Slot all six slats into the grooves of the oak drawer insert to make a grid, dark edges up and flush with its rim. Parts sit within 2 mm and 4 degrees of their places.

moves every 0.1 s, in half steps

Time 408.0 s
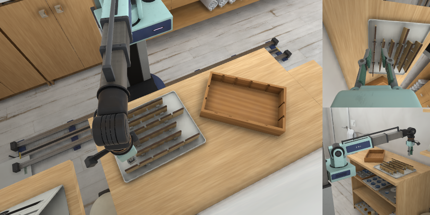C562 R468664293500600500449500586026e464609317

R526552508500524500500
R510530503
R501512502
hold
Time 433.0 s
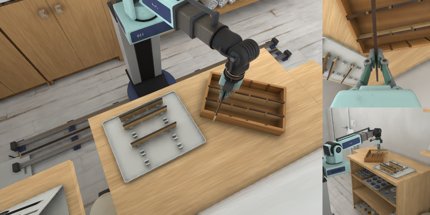C562 R558675357497600494591500458005e543621379

R603510563500472500500
R591518554500478500500
R561522537500486500500
R530522520
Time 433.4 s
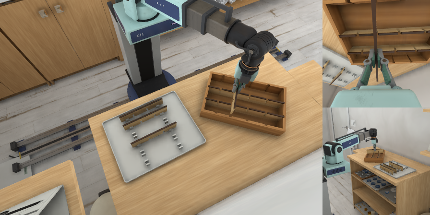C562 R572678366497600493595501470005e556623387

R509516506
R500508500
hold
hold
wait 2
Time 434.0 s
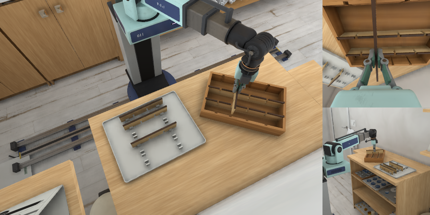C562 R572679366497600493595500470005e557624388

R500514500
R500526500
R501530502
R501522504502500499500
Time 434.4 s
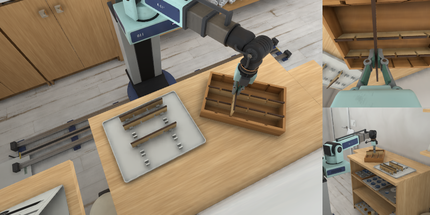C562 R572682366497600494595501470005e557627388

R501518504503500498500
R500520500508500497500
R499528498508500497500
R499536496509500498500
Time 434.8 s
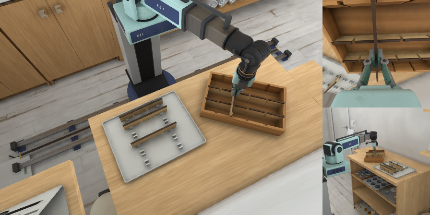C562 R572687366499600497595500470005e556630387

R499542498506500498500
R499544498
R500538500
R500530500
